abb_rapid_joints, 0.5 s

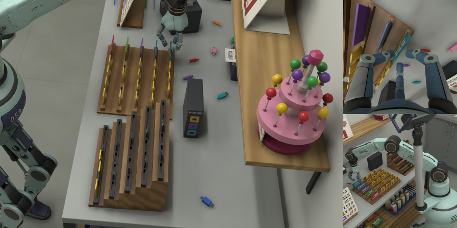R joints -44 51 59 -6 63 29, 455 455 918, 0 0 -100, 96 29 0, 30, tips 0 -23 147, 20 12 146, -20 11 146. Torso joints 274. Base. Camera 804 -989 2132, -14 67 -73, 94 32 11
MoveAbsJ [-43.9,51.4,59.5,-5.8,63.4,29.2], vmax, fine, tool0;
g_MoveTo 29.7;
Set_thumb [0.0,-23.0,146.9];
Set_index [19.8,11.6,146.1];
Set_middle [-19.5,11.4,146.5];
Set_torso [274.0];
Set_base [0.0,0.0,0.0];

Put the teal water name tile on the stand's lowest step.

MoveAbsJ [-44.1,52.6,58.5,-5.8,63.0,29.3], vmax, fine, tool0;
g_MoveTo 29.9;
Set_thumb [0.0,-23.4,146.7];
Set_index [19.4,11.5,146.2];
Set_middle [-19.1,11.1,146.5];
